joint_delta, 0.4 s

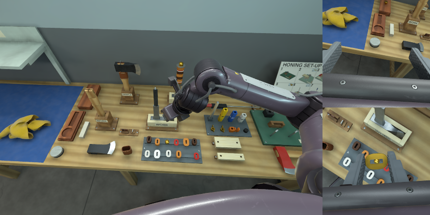R joints 59 50 -61 124 -82 -34 -50, 464 -129 266, 44 16 -89, 36 -93 0, 35. L joints 35 127 -114 110 52 34 -87, 265 542 304, 88 -24 -42, -22 -97 10, 110. Torso joints 816. Base. Head -13 52. Camera 127 -15 760, 60 -14 -79, -22 -97 0

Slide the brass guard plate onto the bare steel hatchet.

R811417258457485604777495 L501498498499501500499500 T501 B500500500
